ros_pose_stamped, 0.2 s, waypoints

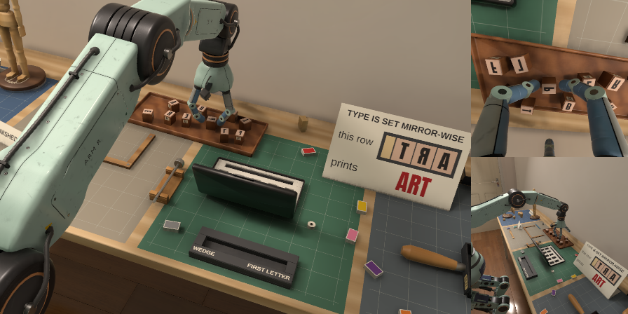R 638 91 38, -1 0 -100, 22 98 0, 94, tips 0 -27 147, 23 13 147, -98 56 127. Base. Camera -178 -365 694, 69 32 -64, 48 -88 7
pose: {position: {x: 0.6380, y: 0.0912, z: 0.0376}, orientation: {x: -0.110, y: -0.994, z: 0.000, w: 0.004}}
gripper: {position: 0.0942}
thumb: {thumb_x: 0.0000, thumb_y: -0.0267, thumb_z: 0.1468}
index: {index_x: 0.0227, index_y: 0.0131, index_z: 0.1468}
middle: {middle_x: -0.0976, middle_y: 0.0560, middle_z: 0.1268}
base: {forward: 0.0000, left: 0.0000, turn_left: 0.000}

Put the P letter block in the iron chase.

pose: {position: {x: 0.6381, y: 0.0914, z: 0.0375}, orientation: {x: -0.111, y: -0.994, z: 0.000, w: 0.003}}
gripper: {position: 0.0880}
thumb: {thumb_x: 0.0000, thumb_y: -0.0187, thumb_z: 0.1468}
index: {index_x: 0.0167, index_y: 0.0091, index_z: 0.1468}
middle: {middle_x: -0.0981, middle_y: 0.0562, middle_z: 0.1262}
